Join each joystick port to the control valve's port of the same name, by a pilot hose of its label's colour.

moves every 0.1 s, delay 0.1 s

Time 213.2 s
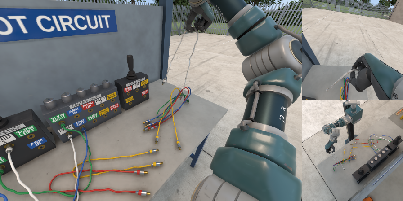C536 R542515400482589542592500539000t517542607i519551608m507545563r490543556l478542551e571523321 E458536

hold
R501497496
hold
hold
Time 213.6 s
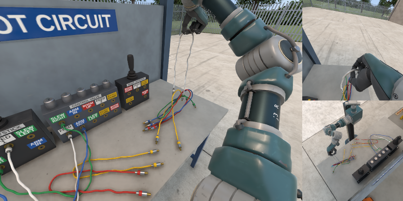C536 R540517402482589542592500539000t517542607i519551608m507545563r490543556l478542551e570523321 E458536

hold
hold
hold
hold
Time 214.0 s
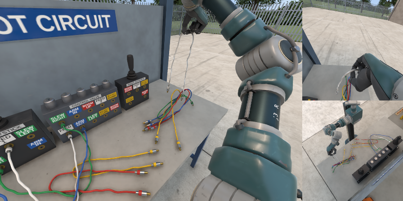C536 R540517402482589542592500539000t517542607i519551608m507545563r490543556l478542551e570523321 E458536

hold
hold
hold
hold
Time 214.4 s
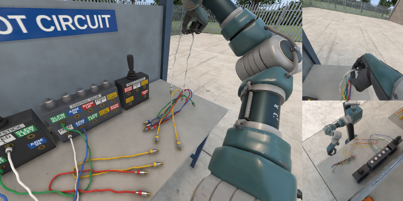C536 R540517402482589542592500539000t517542607i519551608m507545563r490543556l478542551e570523321 E458536

hold
hold
hold
hold
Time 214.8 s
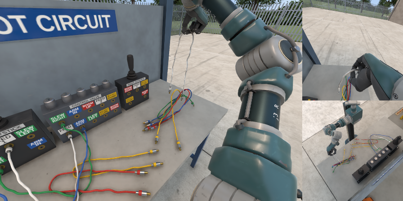C536 R540517402482589542592500539000t517542607i519551608m507545563r490543556l478542551e570523321 E458536

hold
hold
hold
hold
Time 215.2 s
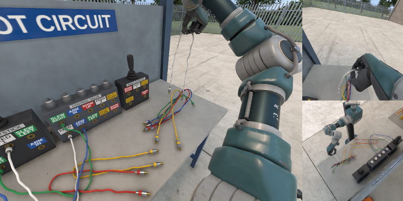C536 R540517402482589542592500539000t517542607i519551608m507545563r490543556l478542551e570523321 E458536

hold
hold
hold
hold
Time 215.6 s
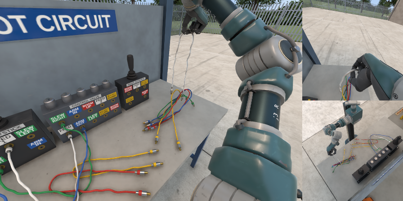C536 R540517402482589542592500539000t517542607i519551608m507545563r490543556l478542551e570523321 E458536

hold
hold
hold
hold
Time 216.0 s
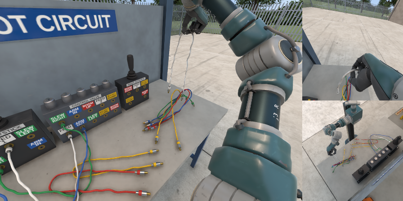C536 R540517402482589542592500539000t517542607i519551608m507545563r490543556l478542551e570523321 E458536

hold
hold
hold
hold
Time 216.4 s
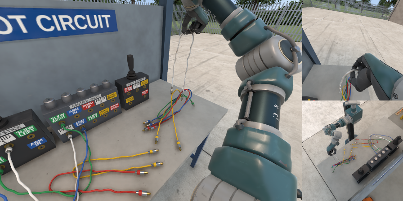C536 R540517402482589542592500539000t517542607i519551608m507545563r490543556l478542551e570523321 E458536

R497532501
R491555502
R479516492
R471460483500500500500
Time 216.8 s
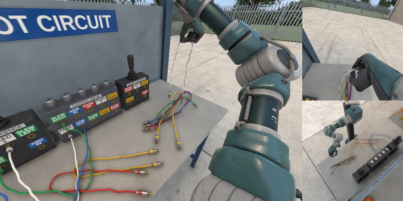C536 R539529403483589542592500539000t517542607i519551608m507545563r490543556l478542551e573530322 E458536

R496479509
R531533543
R535534530e513519501
R510494487
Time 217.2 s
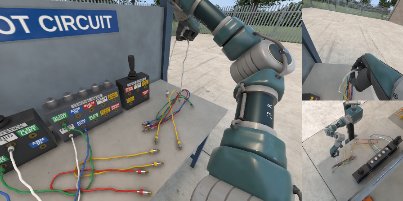C536 R538527409483589542592499539000t517542607i519551608m507545563r490543556l478542551e570527325 E458536

R487461454
R482457449
R491479477e500484492
R509526537e498499501
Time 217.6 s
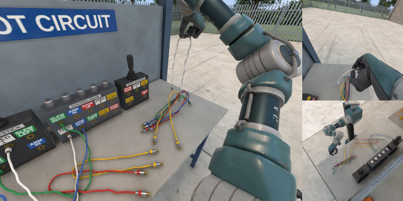C536 R537519397482589542592500539000t517542607i519551608m507545563r490543556l478542551e571524321 E458536

R519542564e491511511
R507499527e486499508
R491453480e487481498
R489454468e493483495
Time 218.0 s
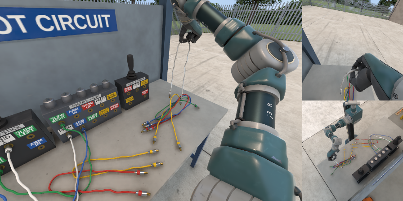C536 R540526411483590541592501538000t517542607i519551608m507545563r490543556l478542551e567523321 E458536

Re498495498
R502501501
hold
hold
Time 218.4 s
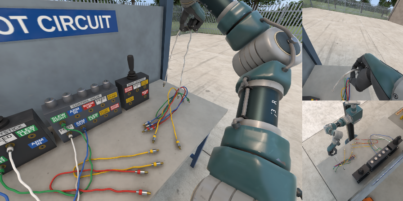C536 R538515405483589542592500539000t517542607i519551608m507545563r490543556l478542551e566519322 E458536

hold
R499497496
hold
hold
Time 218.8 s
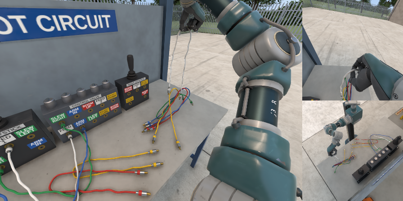C536 R538515405483589542592500539000t517542607i519551608m507545563r490543556l478542551e566519321 E458536

hold
hold
hold
hold
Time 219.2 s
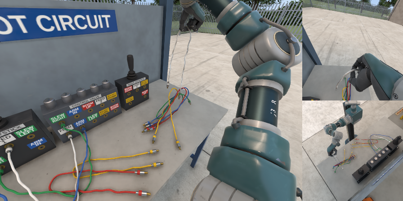C536 R538515405483589542592500539000t517542607i519551608m507545563r490543556l478542551e566519321 E458536

hold
hold
hold
hold
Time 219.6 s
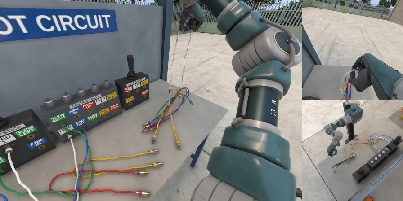C536 R538515405483589542592500539000t517542607i519551608m507545563r490543556l478542551e566519321 E458536

hold
hold
hold
hold
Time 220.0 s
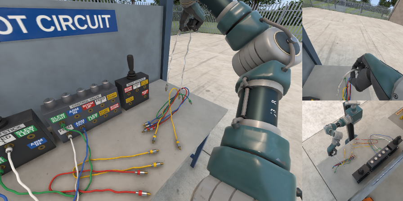C536 R538515405483589542592500539000t517542607i519551608m507545563r490543556l478542551e566519321 E458536

hold
hold
hold
hold
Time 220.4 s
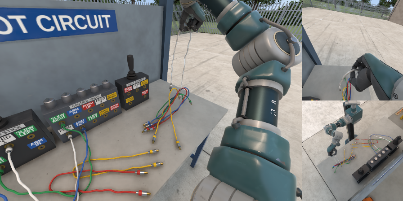C536 R538515405483589542592500539000t517542607i519551608m507545563r490543556l478542551e566519321 E458536

hold
hold
hold
hold
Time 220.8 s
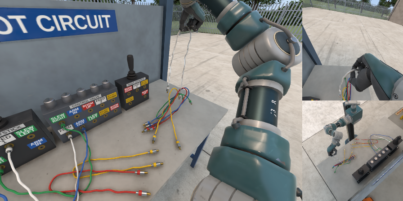C536 R538515405483589542592500539000t517542607i519551608m507545563r490543556l478542551e566519321 E458536

hold
hold
hold
hold
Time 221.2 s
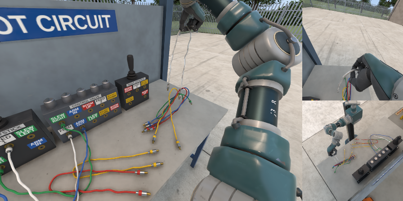C536 R538515405483589542592500539000t517542607i519551608m507545563r490543556l478542551e566519321 E458536

hold
hold
hold
hold
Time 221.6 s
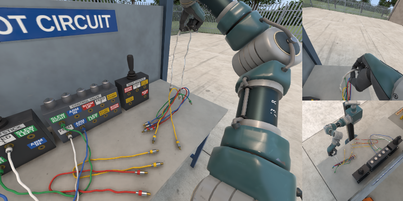C536 R538515405483589542592500539000t517542607i519551608m507545563r490543556l478542551e566519321 E458536

hold
hold
R501501498
R503504499
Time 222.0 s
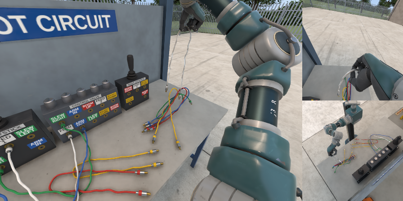C536 R538515405483589542592500539000t517542607i519551608m507545563r490543556l478542551e566519321 E458536

R506509500
R509513501
R512518502
R514521503
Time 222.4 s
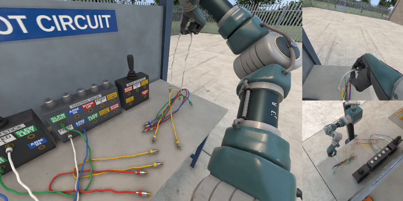C536 R540519406483589542592500539000t517542607i519551608m507545563r490543556l478542551e569522321 E458536

R518526504
R521528504e516528501
R524529505
R525528505
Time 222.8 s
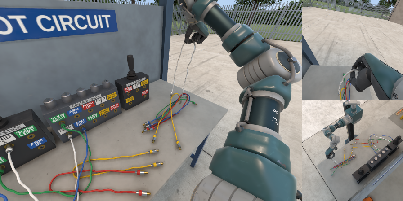C536 R547529408483589542592500539000t517542607i519551608m507545563r490543556l478542551e575531321 E458536

R526528505
R527527505499501500500
R528527505
R528526506499500499500
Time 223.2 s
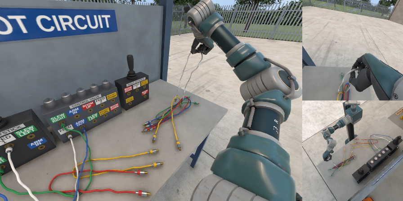C536 R558542411483589541592500538000t517542607i519551608m507545563r490543556l478542551e581541320 E458536

R528526506
R528525505499500499500
R528526505
R528526505499500500500
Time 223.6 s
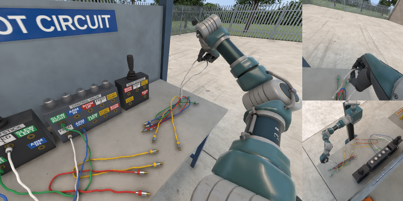C536 R570553414484590540592500538000t517542607i519551608m507545563r490543556l478542551e585550318 E458536

R527528505498500500500
R526528506498500499500
R523527505498500499500
R521524504498500499500
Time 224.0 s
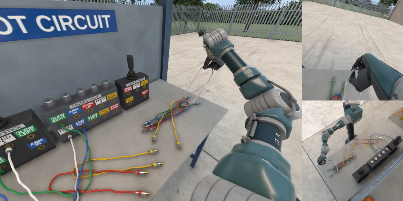C536 R582565417484591537592500539000t517542607i519551608m507545563r490543556l478542551e587556316 E458536

R518520503
R514516502499501499500
R509511501
R505507500
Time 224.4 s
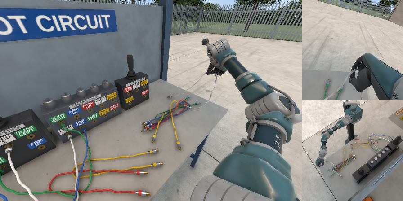C536 R589574419485593535592500538000t517542607i519551608m507545563r490543556l478542551e588558315 E458536

R502502499
R501500498
hold
hold
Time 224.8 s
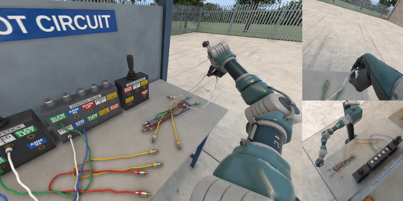C536 R591577420486593535593500538000t517542607i519551608m507545563r490543556l478542551e589559315 E458536

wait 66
R499496498
R498492498
R497486497501499500500
R497481497
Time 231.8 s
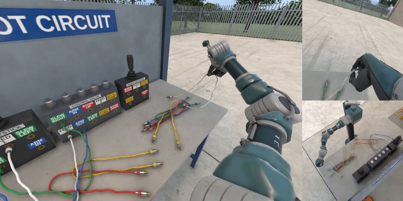C536 R591575420486593535593500538000t517542607i519551608m507545563r490543556l478542551e588558315 E458536

R495475496501499500500
R493470496501499501500
R489465497502498501500
R486462497502497500500
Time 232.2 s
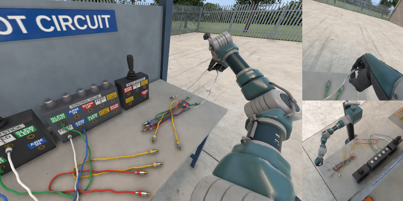C536 R589566419485592536592500539000t517542607i519551608m507545563r490543556l478542551e587555316 E458536

R482462498502497500500
R479464499501497501500
R475466499501496501500
R473468499501495501500
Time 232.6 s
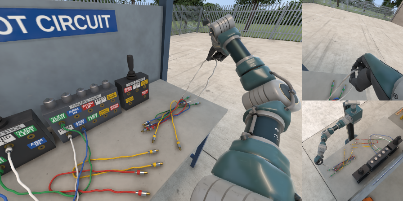C536 R582550419482591537590500543000t517542607i519551608m507545563r490543556l478542551e584548319 E458536

R472469499502495501500e488479506
R471470499502495501500e488477504
R471471498502495501500
R472474497501496500500
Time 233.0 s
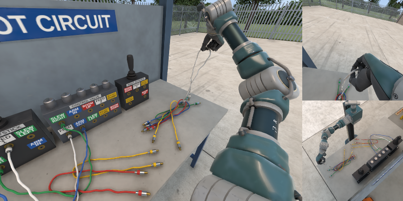C536 R570538420478590538587500549000t517542607i519551608m507545563r490543556l478542551e579539321 E458536

R475478497501496500500
R478481496501496501500
R483486496501497501500
R487489496
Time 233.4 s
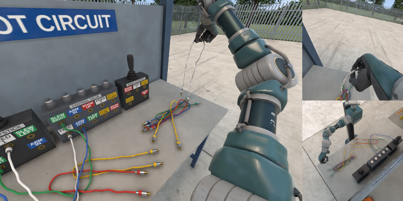C536 R559528419476589537584500555000t517542607i519551608m507545563r490543556l478542551e574533322 E458536

R491492497500498500500
R493494497
hold
hold
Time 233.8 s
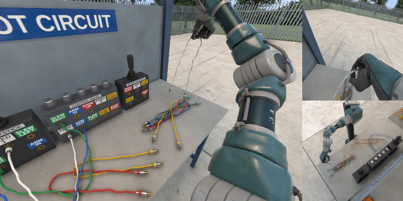C536 R555525419475589537582500557000t517542607i519551608m507545563r490543556l478542551e572530323 E458536

hold
hold
hold
hold
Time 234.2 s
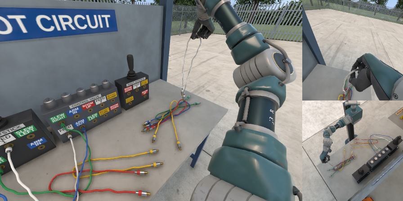C536 R555525419475589537582500557000t517542607i519551608m507545563r490543556l478542551e572530323 E458536

hold
hold
hold
hold
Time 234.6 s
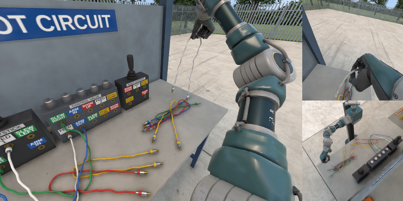C536 R555525419475589537582500557000t517542607i519551608m507545563r490543556l478542551e572530323 E458536

hold
hold
hold
hold
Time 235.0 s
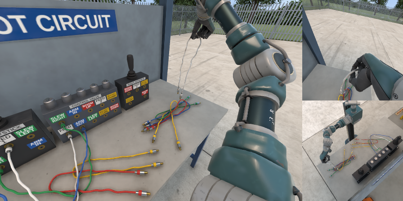C536 R555525419475589537582500557000t517542607i519551608m507545563r490543556l478542551e572530323 E458536

hold
hold
hold
hold
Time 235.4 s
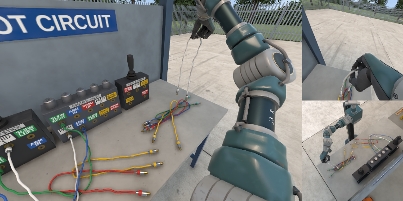C536 R555525419475589537582500557000t517542607i519551608m507545563r490543556l478542551e572530323 E458536

hold
hold
hold
hold
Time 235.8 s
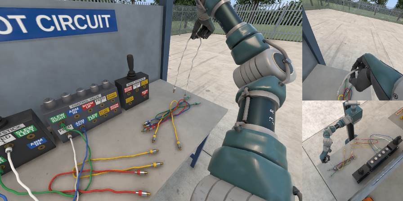C536 R555525419475589537582500557000t517542607i519551608m507545563r490543556l478542551e572530323 E458536

hold
hold
hold
hold
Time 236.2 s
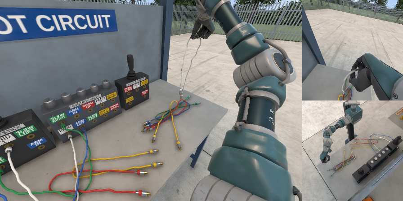C536 R555525419475589537582500557000t517542607i519551608m507545563r490543556l478542551e572530323 E458536

hold
hold
hold
hold
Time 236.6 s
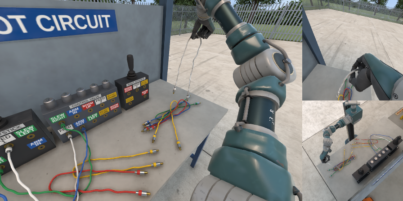C536 R555525419475589537582500557000t517542607i519551608m507545563r490543556l478542551e572530323 E458536

hold
hold
hold
hold
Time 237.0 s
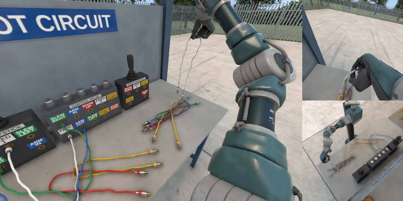C536 R555525419475589537582500557000t517542607i519551608m507545563r490543556l478542551e572530323 E458536

hold
hold
hold
hold
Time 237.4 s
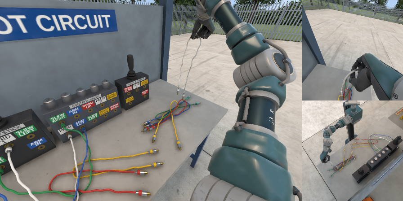C536 R555525419475589537582500557000t517542607i519551608m507545563r490543556l478542551e572530323 E458536

hold
hold
hold
hold
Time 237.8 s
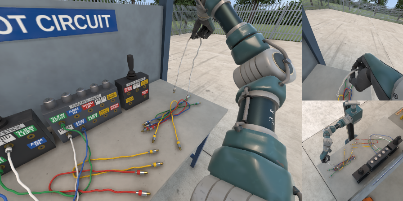C536 R555525419475589537582500557000t517542607i519551608m507545563r490543556l478542551e572530323 E458536

hold
hold
hold
hold
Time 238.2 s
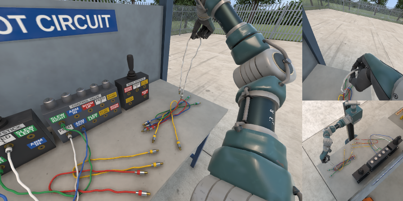C536 R555525419475589537582500557000t517542607i519551608m507545563r490543556l478542551e572530323 E458536

hold
hold
hold
hold
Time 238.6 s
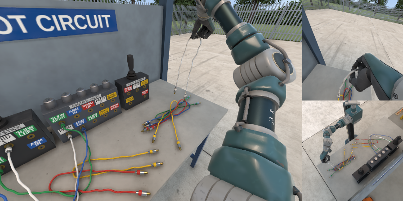C536 R555525419475589537582500557000t517542607i519551608m507545563r490543556l478542551e572530323 E458536

hold
hold
hold
hold
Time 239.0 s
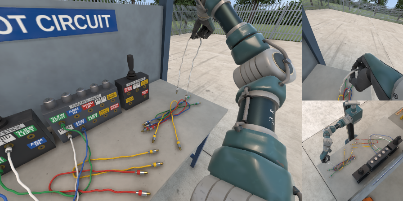C536 R555525419475589537582500557000t517542607i519551608m507545563r490543556l478542551e572530323 E458536

hold
hold
hold
hold
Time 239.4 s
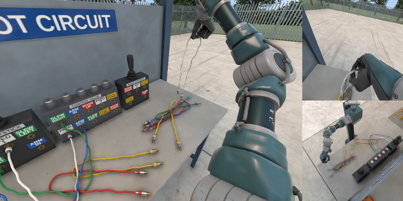C536 R555525419475589537582500557000t517542607i519551608m507545563r490543556l478542551e572530323 E458536

hold
hold
hold
hold
